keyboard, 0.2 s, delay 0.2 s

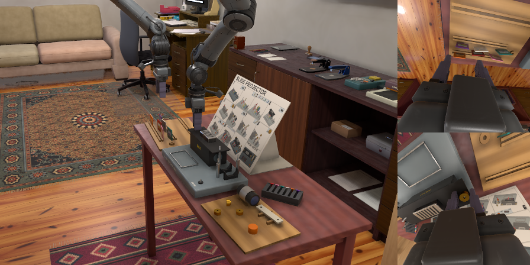R -2 597 1488, 1 100 0, -13 0 99, 28. L -168 547 1760, 0 100 0, 29 0 -96, 59. Base. Camera 718, 0 39 92, 100 -1 0

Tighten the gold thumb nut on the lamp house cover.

R> e21 x28
